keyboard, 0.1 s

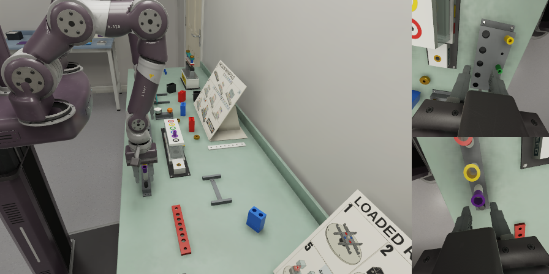R -186 573 648, 0 100 0, 97 0 24, 36. L -249 535 1019, 0 100 0, -97 0 -24, 36. Base. Camera 1436, 2 53 85, 100 -4 0

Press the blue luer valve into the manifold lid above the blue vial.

L> a16 f7 w17
